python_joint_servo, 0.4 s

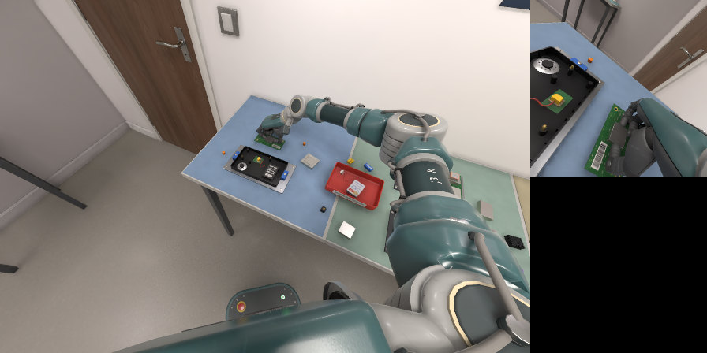R joints 75 37 -96 63 112 -38 -41, 671 -141 5, 2 3 -100, 61 79 3, 17, tips 17 23 107, 18 68 108, 6 43 69, -9 40 61, -21 39 55. Torso joints 730. Base. Head -11 57. Camera 124 -17 586, 54 -10 -84, -19 -98 0
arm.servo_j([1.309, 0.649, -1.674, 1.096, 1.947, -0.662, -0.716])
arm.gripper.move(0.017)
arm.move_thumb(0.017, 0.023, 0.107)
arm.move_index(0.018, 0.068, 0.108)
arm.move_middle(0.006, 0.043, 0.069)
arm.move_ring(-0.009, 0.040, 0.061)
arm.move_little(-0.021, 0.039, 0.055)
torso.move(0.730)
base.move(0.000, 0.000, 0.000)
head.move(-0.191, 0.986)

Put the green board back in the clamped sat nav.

arm.servo_j([1.471, 0.744, -1.800, 1.415, 1.785, -0.614, -0.387])
arm.gripper.move(0.002)
arm.move_thumb(0.017, 0.032, 0.104)
arm.move_index(0.019, 0.059, 0.104)
arm.move_middle(0.006, 0.043, 0.064)
arm.move_ring(-0.009, 0.041, 0.058)
arm.move_little(-0.021, 0.040, 0.053)
